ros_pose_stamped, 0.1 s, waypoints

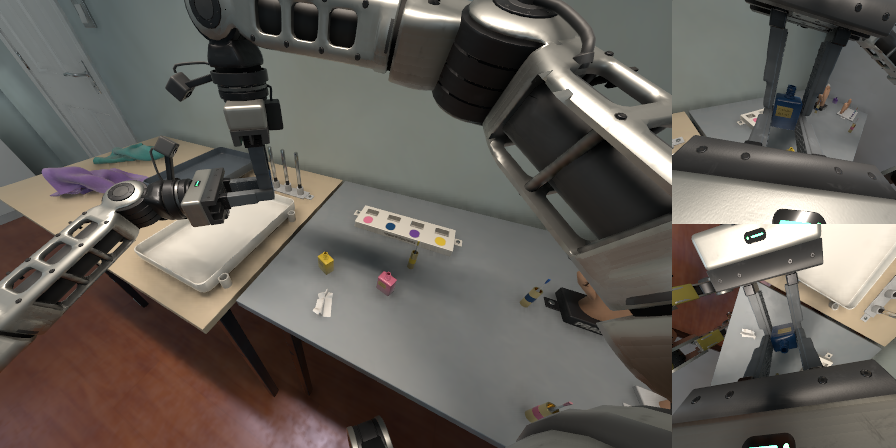R 491 1 220, 0 0 -100, 100 -3 0, 33. L 491 1 194, -3 -100 0, -100 3 0, 30. Base. Head -16 41. Camera 121 -23 408, 73 -21 -65, -27 -96 0
right_pose: {position: {x: 0.4909, y: 0.0009, z: 0.2197}, orientation: {x: 0.719, y: 0.695, z: -0.001, w: 0.001}}
right_gripper: {position: 0.0333}
left_pose: {position: {x: 0.4909, y: 0.0009, z: 0.1937}, orientation: {x: 0.492, y: -0.509, z: 0.491, w: 0.507}}
left_gripper: {position: 0.0301}
base: {forward: 0.0000, left: 0.0000, turn_left: 0.000}
head: {pan: -0.278, tilt: 0.709}

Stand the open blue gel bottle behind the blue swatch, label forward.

right_pose: {position: {x: 0.4909, y: 0.0009, z: 0.2197}, orientation: {x: 0.716, y: 0.699, z: -0.001, w: -0.003}}
right_gripper: {position: 0.0202}
left_pose: {position: {x: 0.4910, y: 0.0011, z: 0.1932}, orientation: {x: 0.493, y: -0.511, z: 0.492, w: 0.504}}
left_gripper: {position: 0.0203}
base: {forward: -0.0001, left: 0.0000, turn_left: 0.000}
head: {pan: -0.277, tilt: 0.709}
